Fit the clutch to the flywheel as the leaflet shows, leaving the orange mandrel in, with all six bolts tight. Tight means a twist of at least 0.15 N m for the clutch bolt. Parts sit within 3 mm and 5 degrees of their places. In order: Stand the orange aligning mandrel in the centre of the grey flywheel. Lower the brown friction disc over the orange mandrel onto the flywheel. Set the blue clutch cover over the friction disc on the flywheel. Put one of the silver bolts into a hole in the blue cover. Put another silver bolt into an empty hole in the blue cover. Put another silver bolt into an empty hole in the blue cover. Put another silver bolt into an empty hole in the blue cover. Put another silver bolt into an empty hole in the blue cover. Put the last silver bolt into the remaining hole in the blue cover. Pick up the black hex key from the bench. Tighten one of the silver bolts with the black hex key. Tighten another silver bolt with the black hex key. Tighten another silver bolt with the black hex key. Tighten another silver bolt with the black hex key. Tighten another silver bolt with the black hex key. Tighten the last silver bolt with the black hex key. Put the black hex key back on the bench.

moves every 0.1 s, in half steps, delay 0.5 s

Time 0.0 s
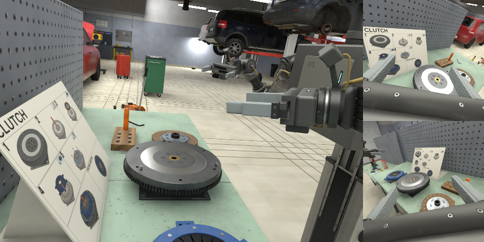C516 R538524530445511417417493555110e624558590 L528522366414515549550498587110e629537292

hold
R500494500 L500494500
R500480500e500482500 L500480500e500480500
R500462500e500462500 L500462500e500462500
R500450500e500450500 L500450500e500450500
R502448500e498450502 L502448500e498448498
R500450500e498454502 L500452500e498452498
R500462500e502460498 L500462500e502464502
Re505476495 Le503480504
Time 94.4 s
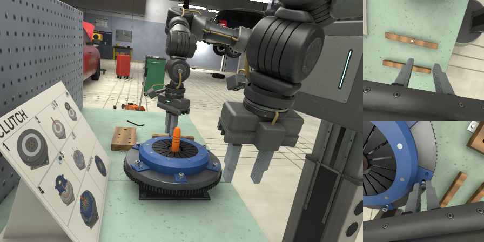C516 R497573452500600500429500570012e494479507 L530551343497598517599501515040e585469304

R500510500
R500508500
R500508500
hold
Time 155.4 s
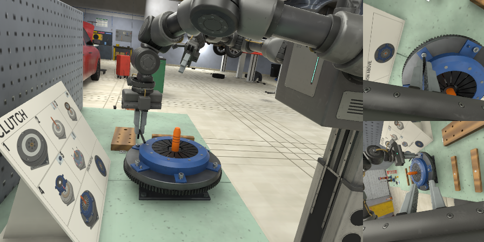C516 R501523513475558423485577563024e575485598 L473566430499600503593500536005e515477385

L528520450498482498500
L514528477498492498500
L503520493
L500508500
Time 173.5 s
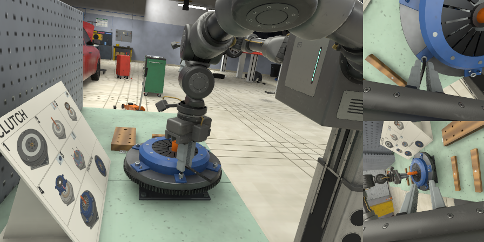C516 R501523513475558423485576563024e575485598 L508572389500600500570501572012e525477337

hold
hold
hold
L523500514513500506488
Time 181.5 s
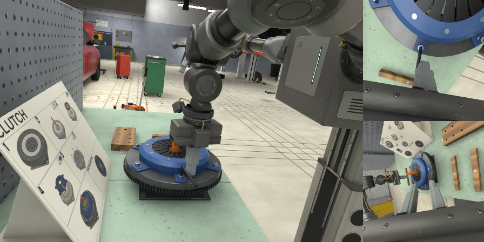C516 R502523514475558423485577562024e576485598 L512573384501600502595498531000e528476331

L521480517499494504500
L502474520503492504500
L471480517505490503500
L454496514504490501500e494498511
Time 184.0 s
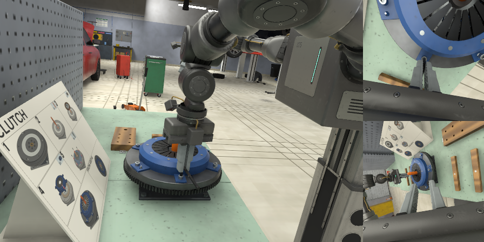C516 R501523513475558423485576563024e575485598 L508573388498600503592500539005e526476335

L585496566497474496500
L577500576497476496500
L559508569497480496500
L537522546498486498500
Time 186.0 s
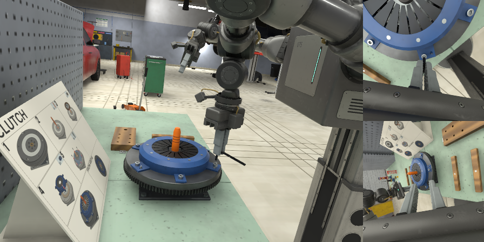C516 R501523513475558423485576563024e575485598 L532569409500600500575501566005e519472357

L500510500
hold
hold
L500504500500500500510
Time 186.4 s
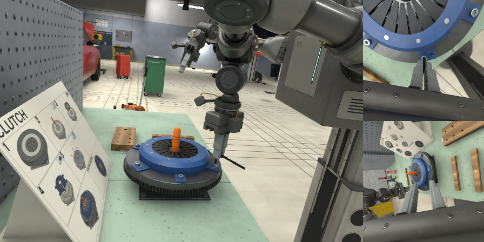C516 R501523513475558423485576563024e575485598 L532571409500600500574500567005e518474357

L500504500500500500507
hold
hold
hold
L490496512
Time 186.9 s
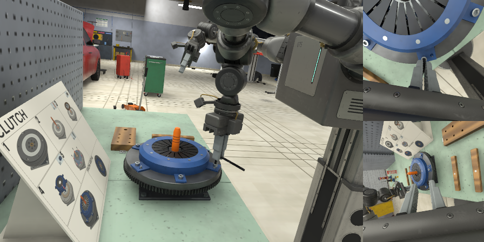C516 R501523513475558423485576563024e575485598 L532572409499600500574501567005e518475357

L478496524
L469494534e497488527
Re500496498 L469494534
L480494524
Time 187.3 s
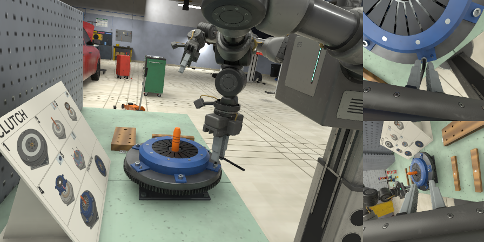C516 R501523513475558423485576563024e575485598 L532573409500600500574501567012e518476358

hold
hold
hold
hold
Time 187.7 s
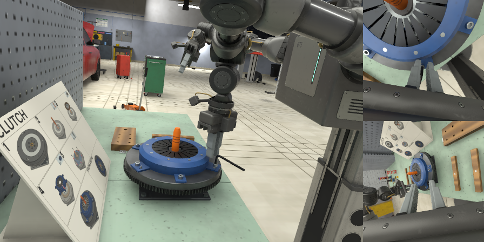C516 R501523513475558423485576563024e575485598 L528572414500600500574501567012e517475361

L525500514513500506488
L551500521524500508500
L570502504522500496500
L565504476509502482500
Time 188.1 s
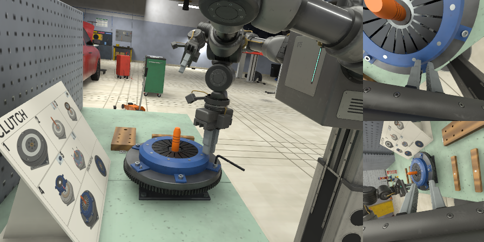C516 R501523513475558423485576563024e576484598 L526571416500600500574501567012e517474363

L543504458498504478500
L522504451491506481500
L504502457488506488500
L497502462486506492500
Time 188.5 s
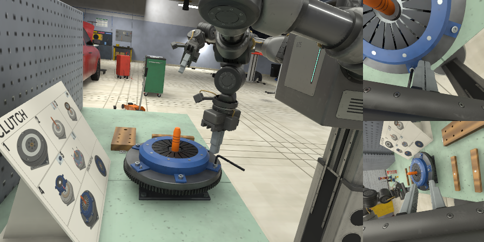C516 R501523514475558423485577563024e576484598 L533572419496599509574496567000e517475361

L487500464485506497500
L475498464482506499500
L460498469481506505500e497476527
L447498479482506513500
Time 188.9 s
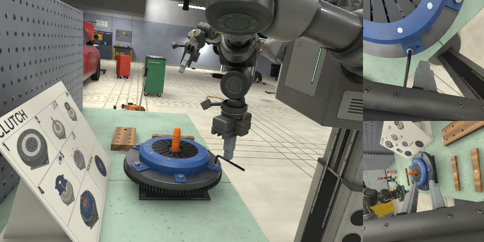C516 R501523513475558423485576563024e576484598 L540572410510599508575488565000e518478352

L445498498487506519500
L444498514492506522500
L453498533500506522500
L468498546508506521500
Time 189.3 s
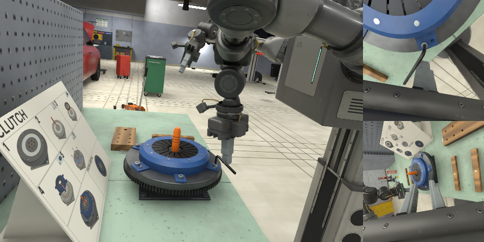C516 R501523513475558423485576563024e576484598 L537572403512599496578493563000e519476352

L487500555515506518500
L502500555519506513500
L507500537514504508500
hold
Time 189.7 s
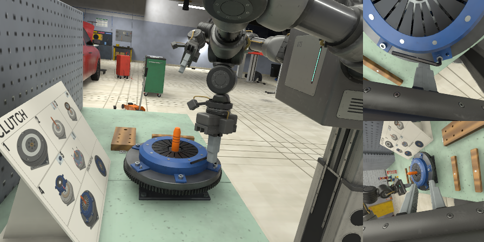C516 R501523513475558423485576563024e576484598 L526572403499599488580508559000e518473359

L502500502502500500500
hold
hold
L512500512506502499500
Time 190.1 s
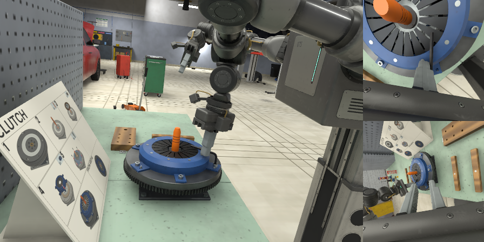C516 R501523513475558423485576563024e576484598 L524572414488599498581511557000e516474364

L529500523513504496500
L549500524516506489500e502510479
L561500513517506483500e505512469
L572502481508506474500
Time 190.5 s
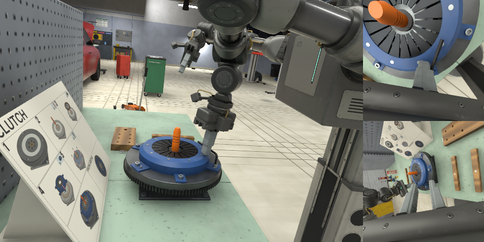C516 R501523513475558423485576563024e576484598 L524572415487599500581511557000e516474364

L568502449497508470500
L534504419483508475500
L490500410473506485500
L443498431470504501500
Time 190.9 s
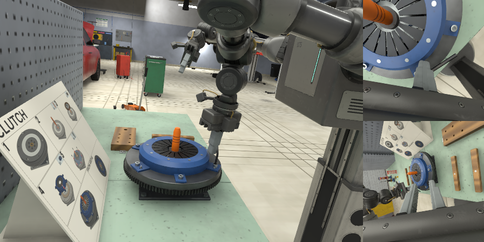C516 R501523513475558423485576563024e576484598 L531572418492599508583502555000e516476363

L415496466473506517500
L410498518487508529500e489478561
L427498558502508532500
L470498585519506525500
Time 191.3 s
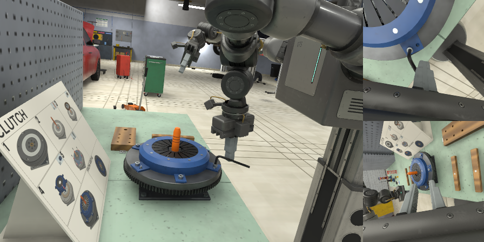C516 R501523513475558423485576563024e576484598 L540572407510599504585490551000e518477353

L516498591529506513500
L560500564530506497500
L588500529525506483500
L588502478511506472500e509516446
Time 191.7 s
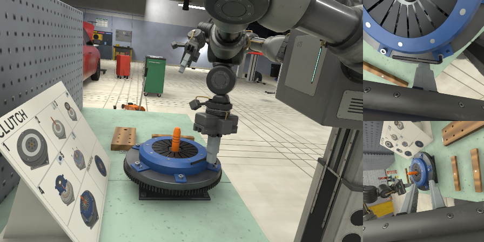C516 R501523513475558423485576563024e576484598 L525572404498599490587507548000e518473358

L570502439496506468500e515506436
L525502412481506475500e517490448
L480502410472506489500
L434498437470506505500
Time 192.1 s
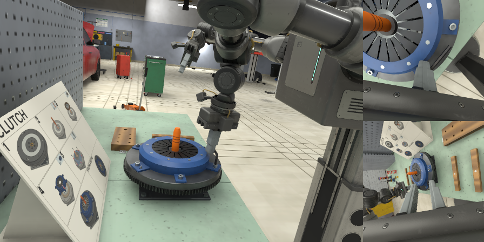C516 R501523513475558423485576563024e576484598 L530572419492599507589504546000e516475364

L412498475475506519500
L413496526489506528500
L435496567504506532500
L479498589521508525500
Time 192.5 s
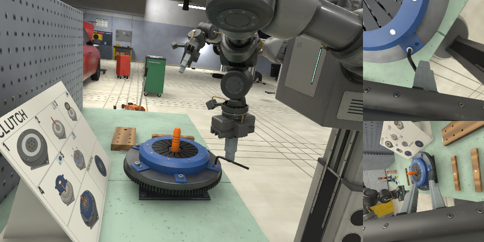C516 R501523513475558423485576563024e576485598 L540572406510599502590490543000e519477353

L526500587530506511500e494510521
L567500559531506492500e498518490
L589502519523506480500
L586502468509506470500
